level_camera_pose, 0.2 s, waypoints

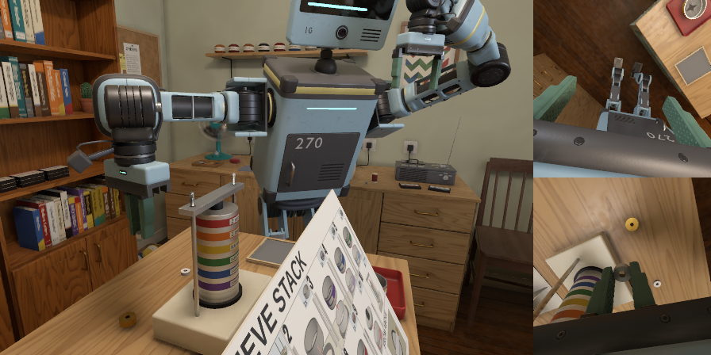R -215 231 523, 1 100 0, -85 1 53, 21. L 389 -34 880, 0 100 0, -95 0 -30, 110. Base. Camera 421, 0 25 97, 100 -2 0
R446558381501600500415501553021 L597491470500600500405500470110 B500500500

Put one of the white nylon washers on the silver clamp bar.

R450547377500600500414500550010
